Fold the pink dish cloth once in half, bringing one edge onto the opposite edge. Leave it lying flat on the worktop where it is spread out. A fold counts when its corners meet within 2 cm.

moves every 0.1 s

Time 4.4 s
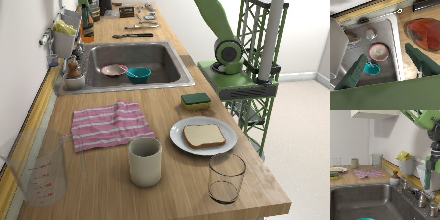C530 R396598643500600500483500599104e495477632

hold
R505498500
R513495500500500500493
R523493494
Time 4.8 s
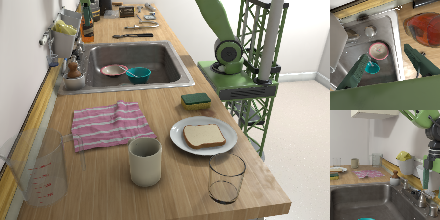C530 R400597643500600500483500599097e497475632

R530494484500500500488
R533498471
R530503461500500500485
R527506455
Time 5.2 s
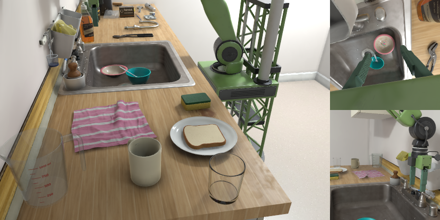C530 R412597629500600500483500599075e508470626

R526506453500500499486
R526505454
R524507456499500500492
R520505464
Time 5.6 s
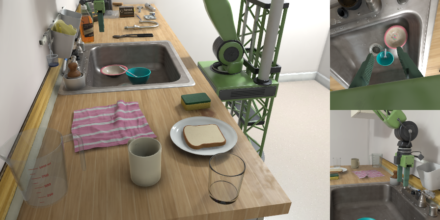C530 R423599610500600500483500599060e514467618

R515503474
R508502485
R503501494
hold
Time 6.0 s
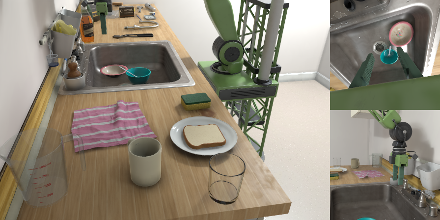C530 R426600605500600500483500599060e517466615

hold
hold
B500500504
B500499513
B500498527
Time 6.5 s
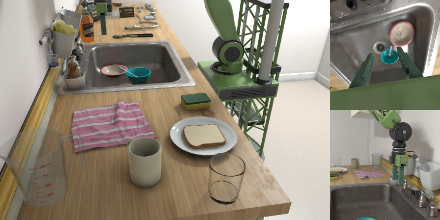C530 R426600602500600500482500598060e517466614

B500498540
B500497552
B500496561
B499496569
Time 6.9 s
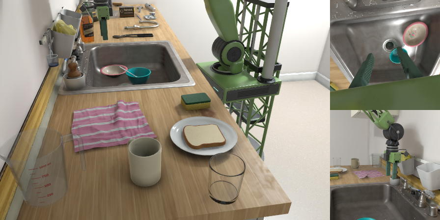C530 R431600579500600500468500595060e519466603

B499496574
B499496576
B499496575
R501499500500500500500 B499496573
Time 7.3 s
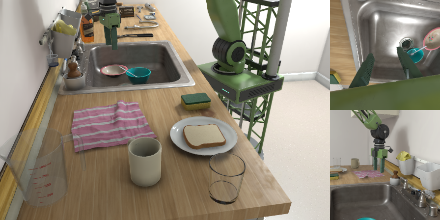C530 R446600545500600500447500585060e526466588

B498496568
B498496560
B499497550
B499498539
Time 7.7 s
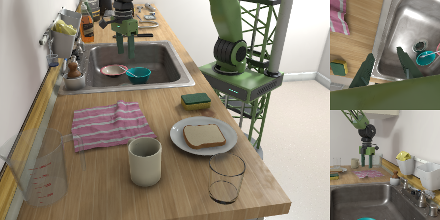C530 R461600522500600500434500575060e534466578

B499499527
B500500513
hold
hold
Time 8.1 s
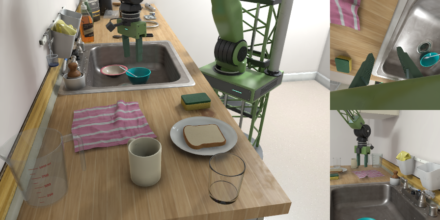C530 R469600514500600500429500570060e537466575

hold
hold
R501501494500501500500
R503502487500502500493
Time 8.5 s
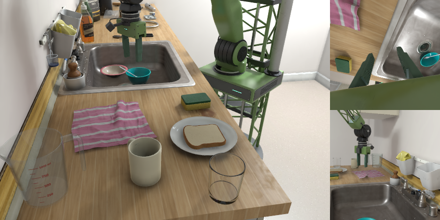C530 R469600513500600500430500571060e536466574

R506505476500504500500
R508507467500506500486
R510508458500507500500
R511508454500507500493
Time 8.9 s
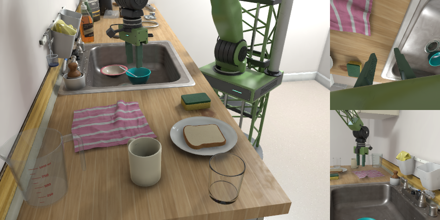C530 R471602502500600500434500575046e535469566

R512509452500508500500
R511510451499509500492
R511511451499509500500
R511512452500509500495
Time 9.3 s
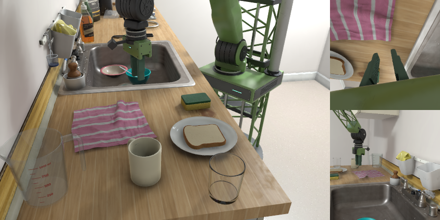C530 R476606481500600500444500583031e534475552

R512512452500508500500
R512513452499508500500
R511513452499508500500
R511513452500507500500
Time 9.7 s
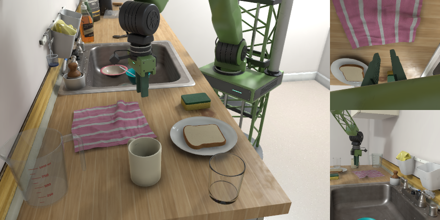C530 R481612458500600500456500590026e533483537

R511514453500507500500
R511514454499507500500
R509514458499506500500
R508512464499506500500
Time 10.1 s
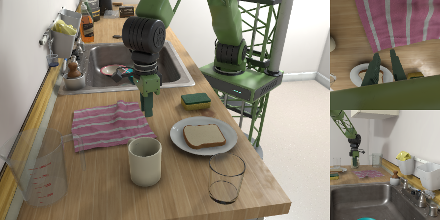C530 R485618438500600501466499594026e532492523

R506509474499504500500
R505506483500503500500
R502503492
hold
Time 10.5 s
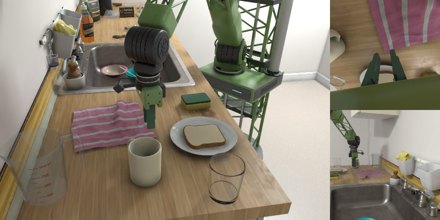C530 R487621430500600501470499596026e533497517

hold
hold
hold
R500505501
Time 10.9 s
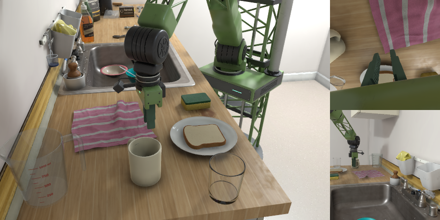C530 R487621430500600500470500596026e533497517

R501512501500499500500
R501519502
R502522503500499500500
R501520503
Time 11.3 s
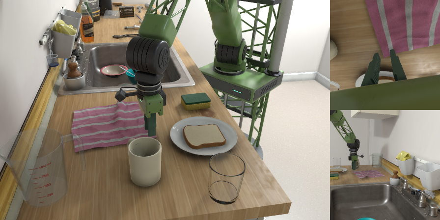C530 R488629431500600501469500595026e532499515

R501515501500499500500
R500512501
R500510501500500500493
R499506503
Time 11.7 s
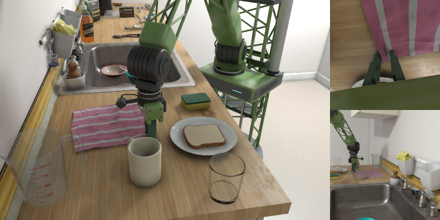C530 R488634432500600501469500595019e530501513

R499503504500500500490
R498503505
R498503504499500500493
R498503504499500500494
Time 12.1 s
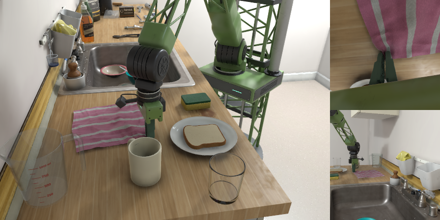C530 R487635433500600500468500595003e530500514

R499503504500500500500
hold
hold
R499502501500500500495
hold
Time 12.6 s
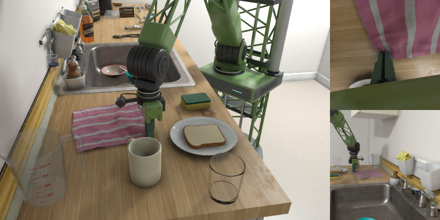C530 R487635434500600500468500595003e530500514

hold
R500502500
hold
hold
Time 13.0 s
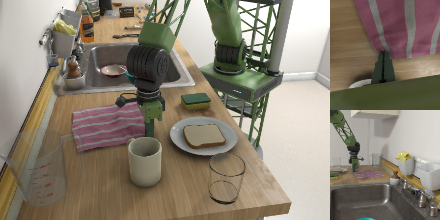C530 R487635434500600500469500595002e530500514

R499501500
R498497501
R496492503
R492486507498500498500
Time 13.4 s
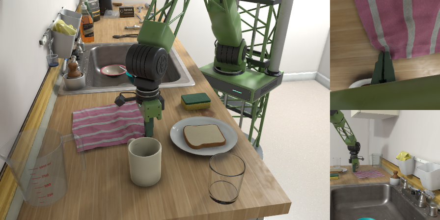C530 R486633435500600500468500595002e530499515

R489483509497500495500
R489486508497500495500
R492492505497500496500
R496496503
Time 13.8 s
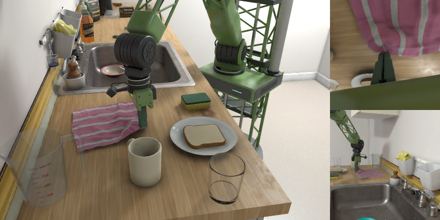C530 R482628438506600495469506595002e526496521

hold
hold
hold
hold
R499500501
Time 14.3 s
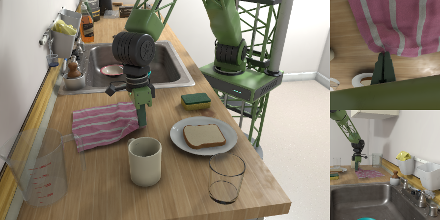C530 R482627438507600495469507595002e526496521

R496500505498498499500
R491500511496496499500
R483500520493493498500
R477500527490490497500
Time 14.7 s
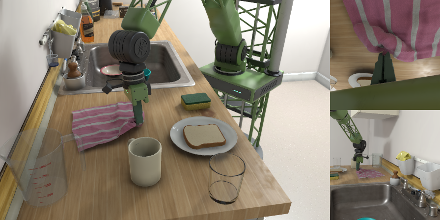C530 R478627443509599490463513592002e523494526

R472500532489489497500
R473500533488489497500
R479500535488492496500
R485501537489497496500
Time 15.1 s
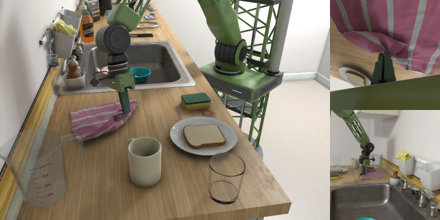C530 R467628457516595474452530582002e515490538

R495502538490503495500
R502504537491508495500
R509506534493512496500
R513508528496514498500
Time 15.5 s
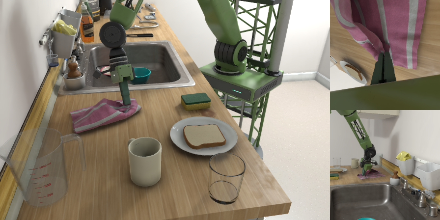C530 R468629473518590460463544582002e512485550

R513507521498512499500
R509506514498508499500
R504503507499504499500
R501501502
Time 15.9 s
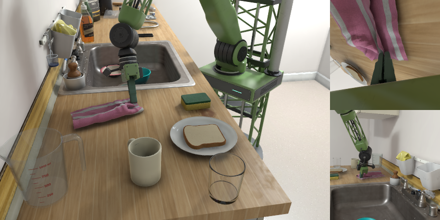C530 R472631479514588455474547584002e514483554

hold
hold
hold
R500498503500498500500
R499497506500495500500
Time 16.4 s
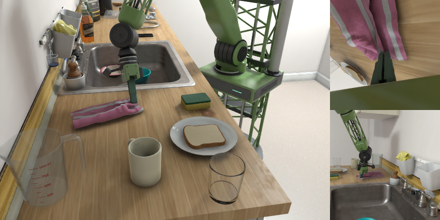C530 R472631480514589456473546584002e514482554

R497498510500493500500
R496500512500491500500
R497501511500492500500
R498502508500494500500
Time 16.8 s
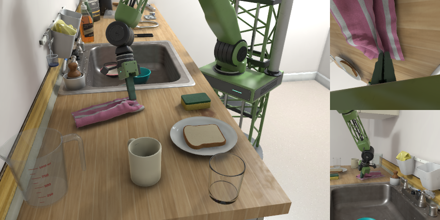C530 R471631485519589458463546581002e512483556

R499502504
hold
R500500500
hold
hold
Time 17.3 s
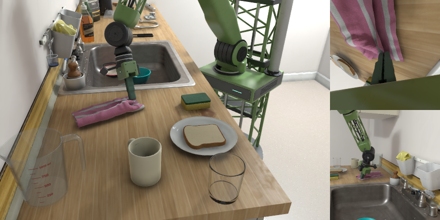C530 R470632486520589458461546580002e511483557

hold
R500494499502498501500
R500487497505496502500
R500478495508494504500
